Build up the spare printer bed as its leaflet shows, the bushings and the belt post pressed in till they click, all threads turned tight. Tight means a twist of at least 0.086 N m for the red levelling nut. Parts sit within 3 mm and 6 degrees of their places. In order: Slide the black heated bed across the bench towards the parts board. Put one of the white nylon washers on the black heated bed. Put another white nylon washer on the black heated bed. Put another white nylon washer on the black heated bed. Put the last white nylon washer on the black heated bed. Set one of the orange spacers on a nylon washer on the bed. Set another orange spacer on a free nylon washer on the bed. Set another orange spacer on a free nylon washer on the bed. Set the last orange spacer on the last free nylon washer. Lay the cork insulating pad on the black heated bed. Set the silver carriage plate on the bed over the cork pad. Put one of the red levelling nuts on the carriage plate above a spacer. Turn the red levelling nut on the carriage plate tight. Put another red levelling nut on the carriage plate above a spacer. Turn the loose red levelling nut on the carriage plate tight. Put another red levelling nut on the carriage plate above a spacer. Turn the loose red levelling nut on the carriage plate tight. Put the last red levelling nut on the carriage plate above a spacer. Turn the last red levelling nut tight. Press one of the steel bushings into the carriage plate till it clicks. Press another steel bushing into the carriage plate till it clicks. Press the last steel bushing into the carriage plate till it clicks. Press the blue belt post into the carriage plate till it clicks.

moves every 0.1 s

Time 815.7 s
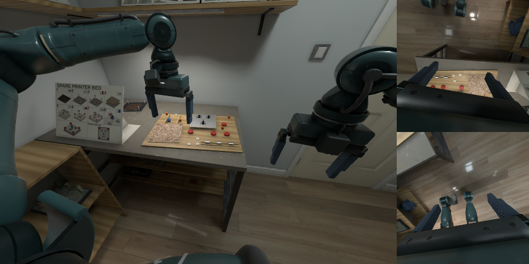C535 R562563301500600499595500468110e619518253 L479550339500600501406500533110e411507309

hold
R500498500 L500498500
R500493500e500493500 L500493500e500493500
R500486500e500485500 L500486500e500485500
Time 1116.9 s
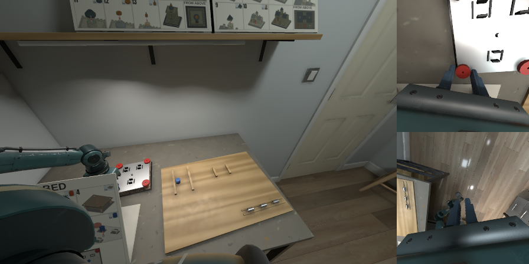C535 R632577249500600500566500425012e626542177 L406635330500600500600500507039e376537277

L500500500500446500500
L500500500500447500500
L500500500500446501500
L500500500500446501500
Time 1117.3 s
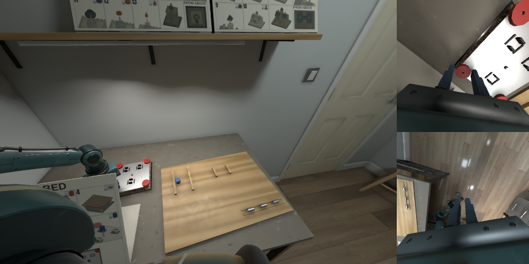C535 R632577249500600500566500425012e626542177 L405635330500600500566500575039e376537277

L500500500500446500500
L500500500500446500500
L500500500500447501500
L500500499500447501500
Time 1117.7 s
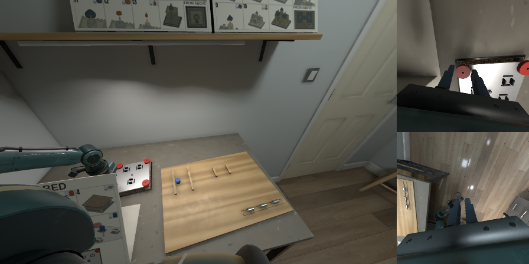C535 R632577249500600500566500425012e626542177 L405635330500600500493500600039e376537277

L500500499500446500500
L500500500500446500500
L500500500500454500485
L500500500500490500500
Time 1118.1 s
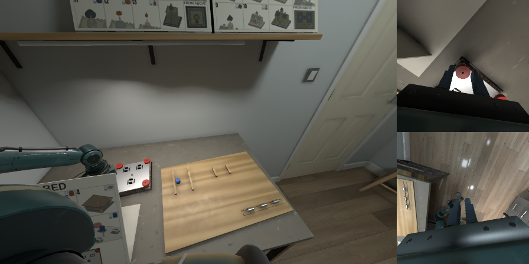C535 R632577249500600500566500425012e626542177 L405635330500600500427500568034e376537277

L500500500500530500500
L500500500500550500500
L500500500500554500500
L500500499500554500500
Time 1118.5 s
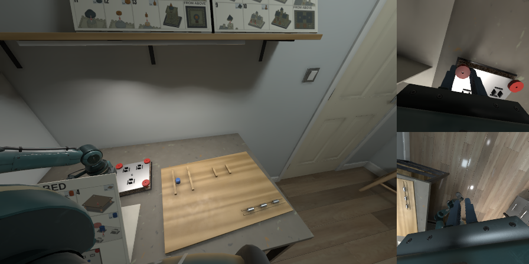C535 R632577249500600500566500425012e626542177 L405635330500600500475500597032e376537277

L500500499500554499490
L500500499500554499500
L500500500500554500500
L500500500500554500500
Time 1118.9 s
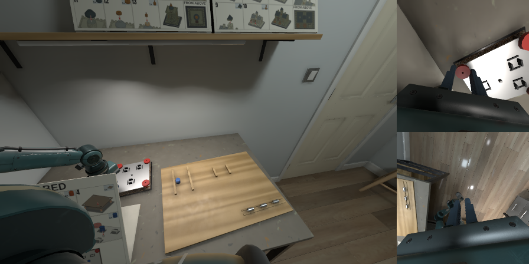C535 R632577249500600500566500425012e626542177 L405635330500600500552500586032e376537277

L500500499500554500500
L500500499499554500500
L500500499499554500500
L500500500499553499500
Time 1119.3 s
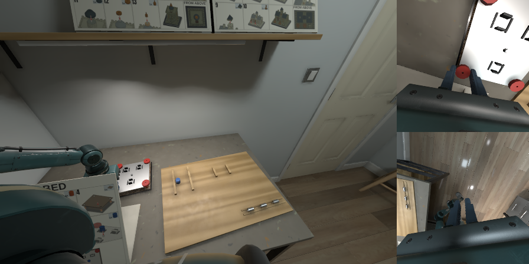C535 R632577249500600500566500425012e626542177 L406635330500600500597500524032e376537277

Re499500500 L499500500500550499500e499503498
L499500500500532500500
hold
hold
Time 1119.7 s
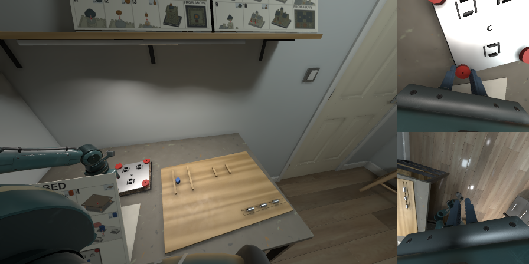C535 R632577249500600500566500425012e626542177 L406635330500600500597500476032e376537276

L500500500500500500500
L500500500500496500510
L500500500500478500507
L500500500500458500500
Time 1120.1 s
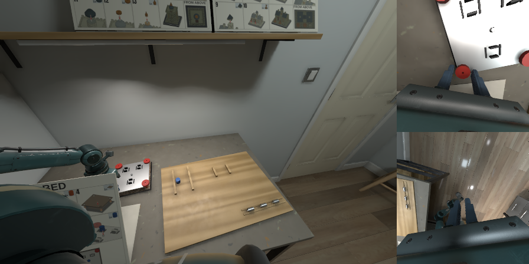C535 R632577249500600500566500425012e626542177 L405635330500600500599500489040e376537276

L500500500500448500500
L500500500500447500500
L500500499500447501500
L500500499500446501500
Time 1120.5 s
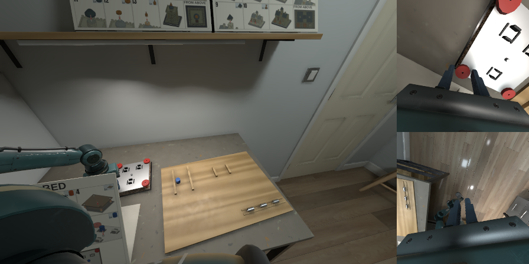C535 R632577249500600500566500425012e626542177 L405635330500600500580500561039e376537276

L500500500500446501500
L500500500501446500500
L500500500501446500500
L500500500500446500500
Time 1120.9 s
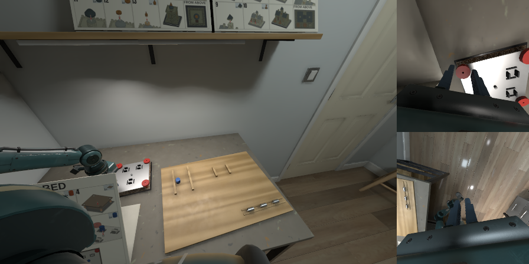C535 R632577249500600500566500425012e626542177 L405635330500600500512500599039e375536276

L500500500500447500500
L500500500500446501500
L500499499500445501500
L501500499500454500485
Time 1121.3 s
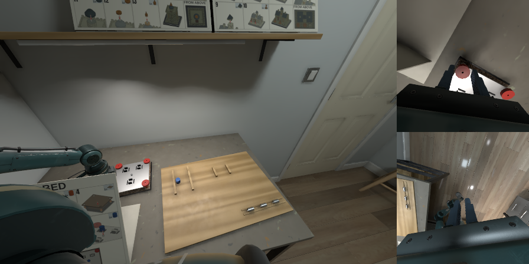C535 R632577249500600500566500425012e626542177 L405635330500600500438500578039e376537276

L500500500500491500500
L500500500500529500500
L500500500499549499500
L500500500499554499500
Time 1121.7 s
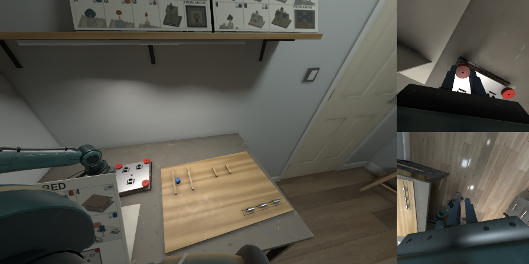C535 R632577249500600500566500425012e626542177 L405635330500600500448500585030e376536276

L500500500500555500491
L500500500500554500500
L500500499500554499500
L500500499500554499500
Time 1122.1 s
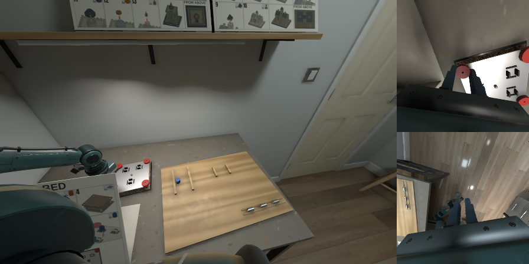C535 R632577249500600500566500425012e626542177 L405635330500600500533500594030e376536276

L500500499499554500500
L500500500499554500500
L500500499499554500500
L500500499499553500500
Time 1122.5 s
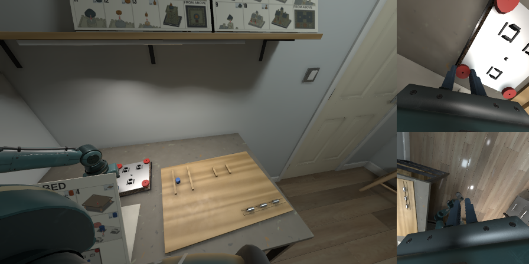C535 R632577249500600500566500425012e626542177 L405635330500600500591500542030e376536276

L500500499499553499500
L500500499499550499500
L500500499499532500500
L500500500500512500500
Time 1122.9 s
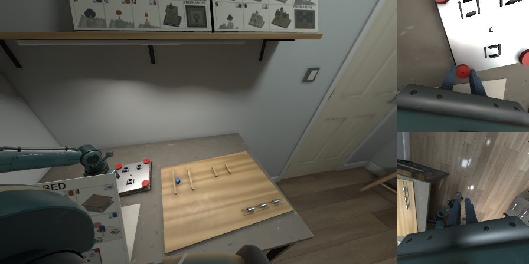C535 R632577249500600500566500425012e626542177 L405635330500600500598500478030e376536276

hold
hold
L500500500500478500510
L500500499500456500500
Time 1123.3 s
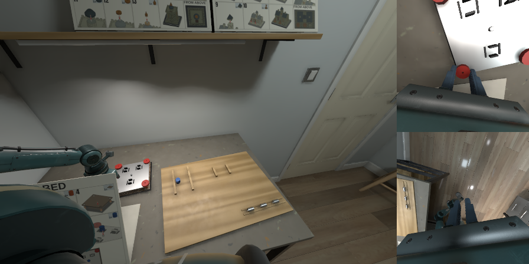C535 R632577249500600500566500425012e626542177 L405635330500600500598500479030e376536276

L500500500500447500500
L500500500500446500500
L500500500500446500500
L500500500500446501500
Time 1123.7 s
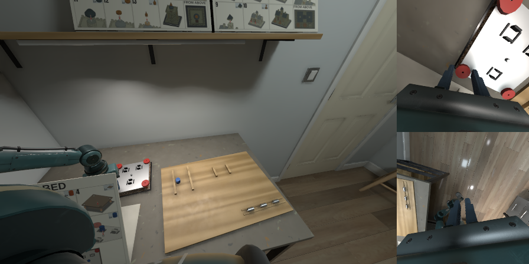C535 R632577249500600500566500425012e626542177 L405635329500600500579500561040e376536276

L500500500500447501500
L500500500500447500500
L500500499500446500500
L500500499500446501500
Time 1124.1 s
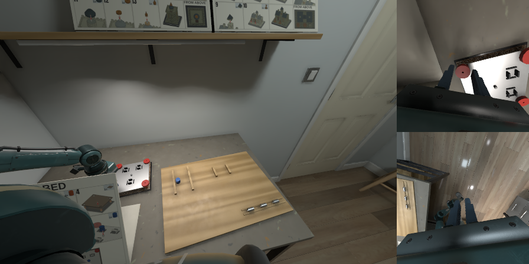C535 R632577249500600500566500425012e626542177 L405635329500600500512500599040e376536276

L500500500500447501500
L500500500500446500500
L500500500500446500500
L499500500500454501484
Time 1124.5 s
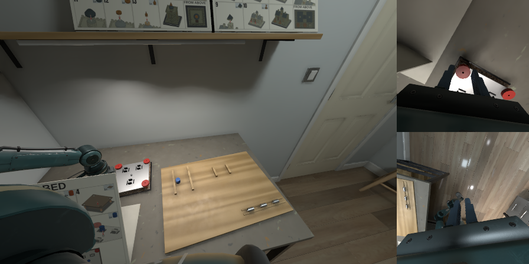C535 R632577249500600500566500425012e626542177 L405635329500600500439500579040e376536276

L500500500500490500500
L500500500500530500500
L500500500500550500500
L500500500500553499500
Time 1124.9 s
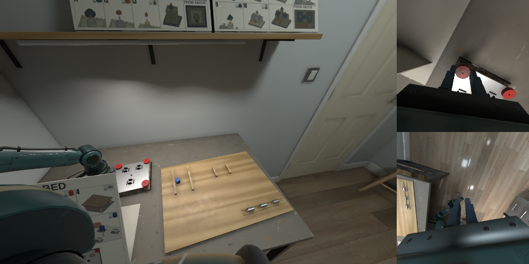C535 R632577249500600500566500425012e626542177 L405635329500600500457500590032e376536276

L500500499500554499500
L500500499500554500490
L500500499499554500500
L500500499499554500500
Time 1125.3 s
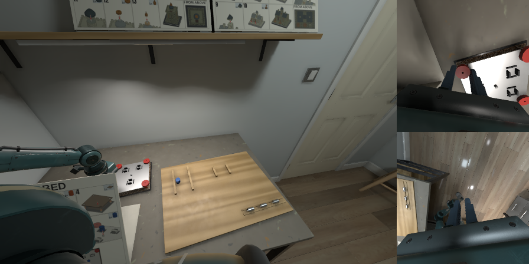C535 R632577249500600500566500425012e626542177 L405635329500600500534500594032e376535276

L500500499499554500500
L500500499499553500500
L500500499499553500500
L500500499499554500500
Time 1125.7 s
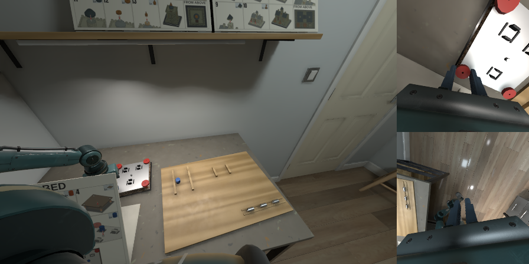C535 R632577249500600500566500425012e626542177 L405635329500600500590500543032e376535277

L500500499499554500500
L499500499499551500500
L499500499500532500500
L499500499500512500500
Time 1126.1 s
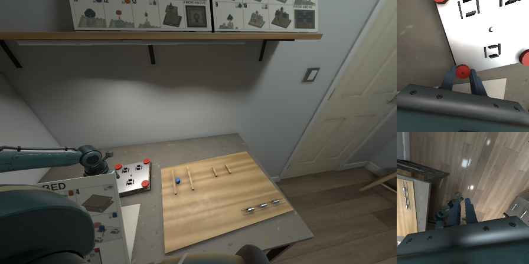C535 R632577249500600500566500425012e626542177 L405635329500600500597500478032e376535277

hold
hold
L499500500499478500510
L499500499500456500508
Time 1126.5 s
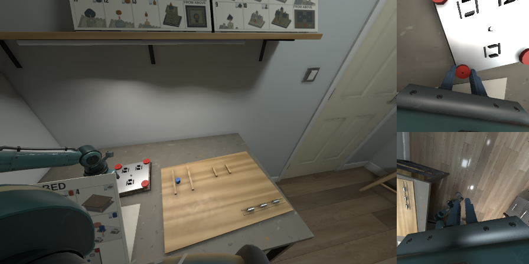C535 R632577249500600500566500425012e626542177 L405635329500600500599500487032e376535277

L500500499500447500500
L500500500500447500500
L500500501500446501500
L500499500500446501500
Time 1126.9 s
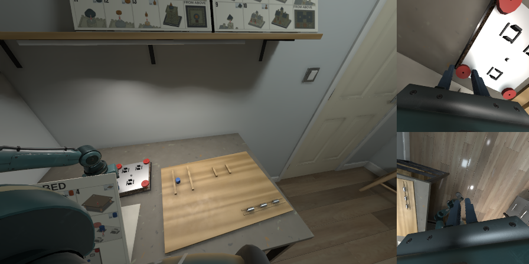C535 R632577249500600500566500425012e626542177 L405635329500600500580500560040e376535277

L500499500500446500500
L500500500500446500500
L500500500500446501500
L500500499500447501500
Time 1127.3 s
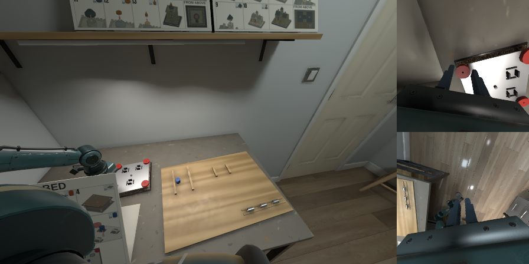C535 R632577249500600500566500425012e626542177 L405635329500600500513500599040e376535277

L500500499501447500500
L500500500500446500500
L500500500500447500500
L500500500500454501485
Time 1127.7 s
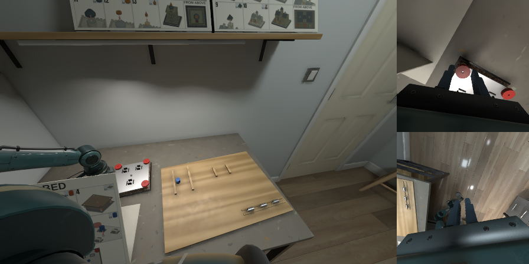C535 R632577249500600500566500425012e626542177 L405635329500600500439500579040e376535277

L500500499500490501500
L500500500500529500500
L500500500500550499500
L500500500500554499500
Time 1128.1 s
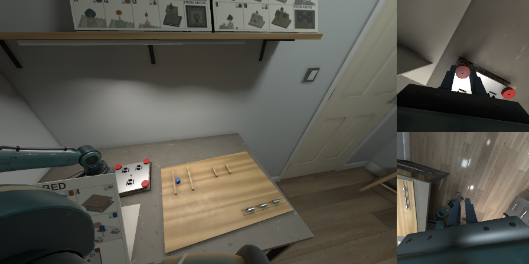C535 R632577249500600500566500425012e626542177 L405635329500600500458500591033e376535277

L500500499499554500500
L500500499499554500490
L501500499499554500500
L500500499499553499500
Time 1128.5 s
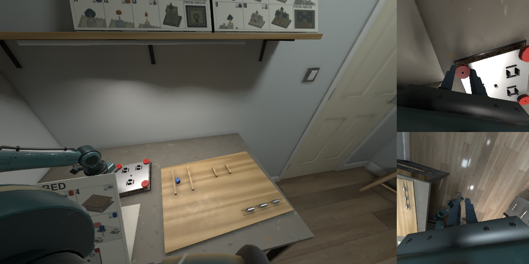C535 R632577249500600500566500425012e626542177 L405635329500600501535500594032e376535277

L500500499499554499500e499503498
L500500500499554500500
L500500500500554500500
L500500500500553500500
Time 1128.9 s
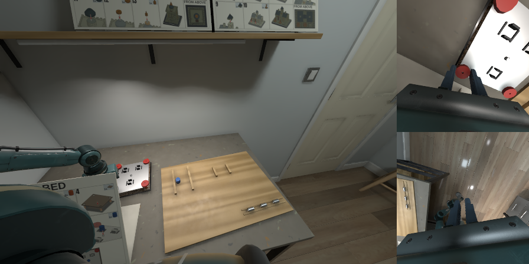C535 R632577249500600500566500425012e626542177 L405635329500600500591500541032e376535276

L499500500500553500500
L499500499500550500500
L499500499500532500500
L500500500500512500500
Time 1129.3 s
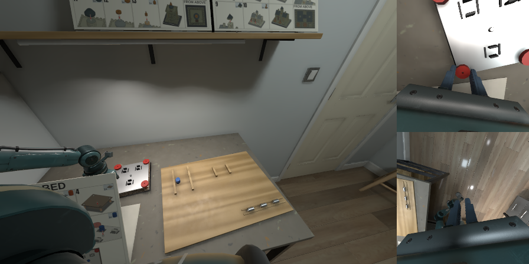C535 R632577249500600500566500425012e626542177 L405635329500600500597500477032e376535276

hold
hold
L499500500500480500510
L499500499500459500507
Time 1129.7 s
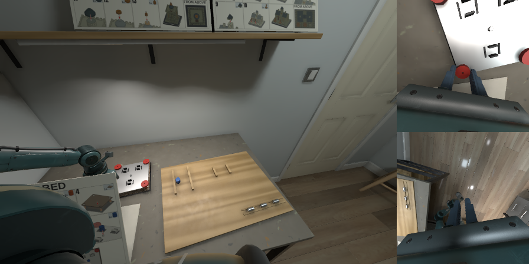C535 R632577249500600500566500425012e626542177 L405635329500600500599500486035e376535276

L500500499500450500500
L501500500500449500500
L500500500500449500500
L500500500500449501500
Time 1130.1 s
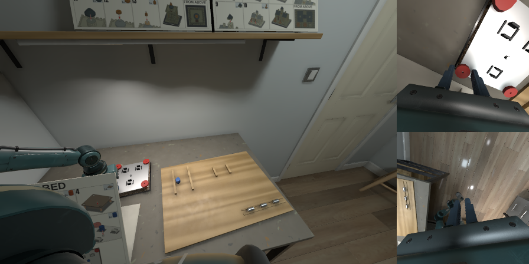C535 R632577249500600500566500425012e626542177 L405635329500600500583500556039e376535276

L500500500500450501500
L500500500500449500500
L500500500500449500500
L500500499500450500500
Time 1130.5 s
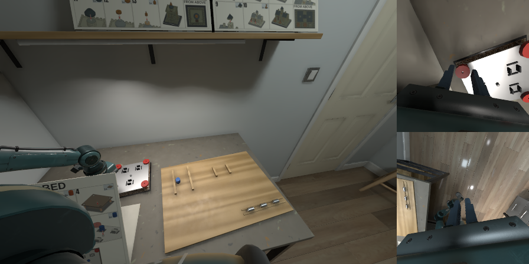C535 R632577249500600500566500425012e626542177 L405635329500600500523500597039e376535276

L500500499500449500500
L499500499500449501500
L500500500500450501500
L501500500500456500485
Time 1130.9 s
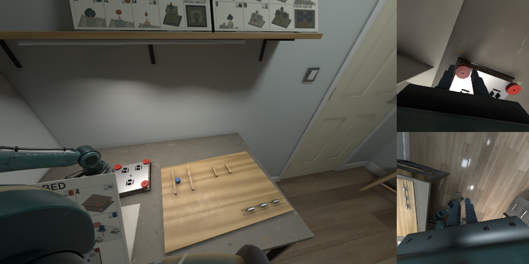C535 R632577249500600500566500425012e626542177 L405635328500600500459500591039e376535276

L500500500500491500500
L499500500500528500500
L499500500500547500500
L499500500500550500500
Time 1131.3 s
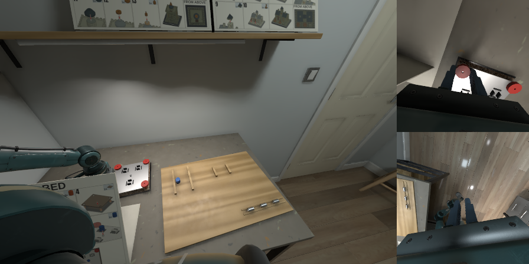C535 R632577249500600500566500425012e626542177 L405635328500600500470500595032e376534276

L500500500499551500500
L500500500499549500500
L500500500500489500500
hold
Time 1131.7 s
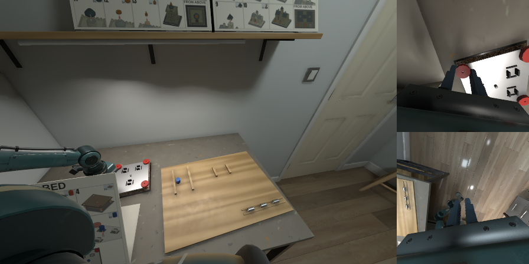C535 R632577249500600500566500425012e626542177 L405635328500600500512500599032e376534276

hold
hold
hold
L500500500500513500500
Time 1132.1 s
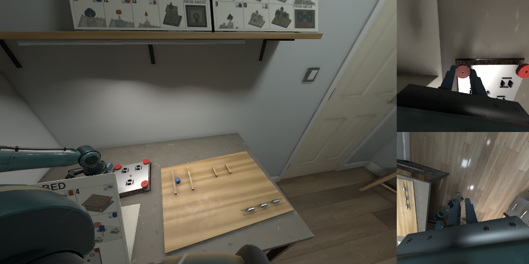C535 R632577249500600500566500425012e626542177 L405635328500600500497500600032e376534276

L500500500500523500500
L500500500500517500500
L500500500500507500500
hold
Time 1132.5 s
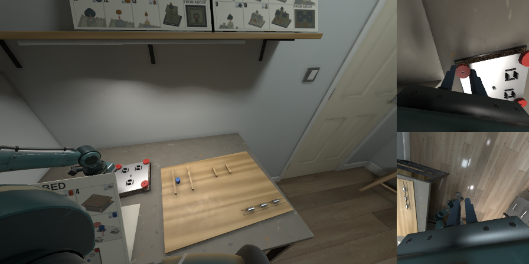C535 R632577249500600500566500425012e626542177 L405635328500600500518500598032e376534276

hold
L500500500500501500511
hold
hold
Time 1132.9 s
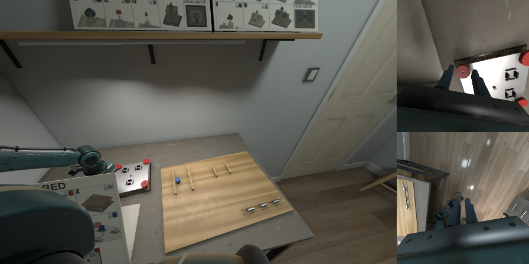C535 R632577249500600500566500425012e626542177 L405635328500600500519500598043e376534276

hold
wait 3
Le501496502
Le502493504
Le503491506
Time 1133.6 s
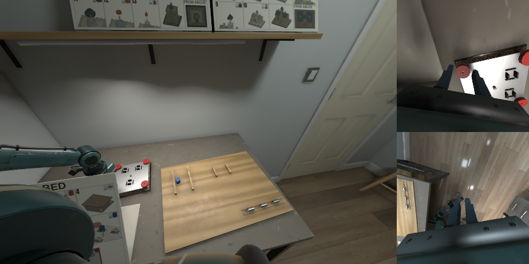C535 R632577249500600500566500425012e626542177 L405635328500600500519500598043e376533277

Le504490507
L499500500e505489508
Le506487509
Le508486512
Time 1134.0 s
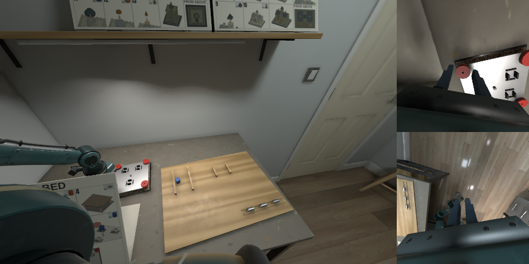C535 R632577249500600500566500425012e626542177 L405635328499600500519500598043e378528281

Le510483514
Le512480515
Le515480518
Le518480520
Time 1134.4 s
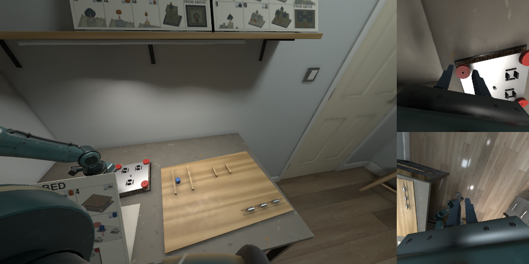C535 R632577249500600500566500425012e626542177 L405635328500600500519500598043e383521287

Le520481520
Le521482520
L500499500e519485517
Le512492510
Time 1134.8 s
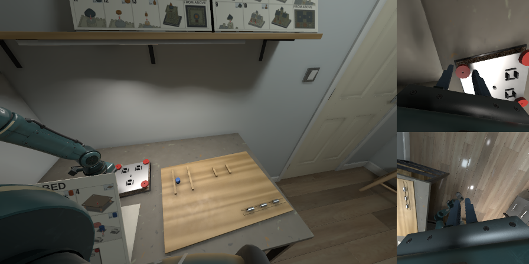C535 R632577249500600500566500425012e626542177 L405635328500600500519500598043e392514296

hold
L500500500
hold
hold
hold
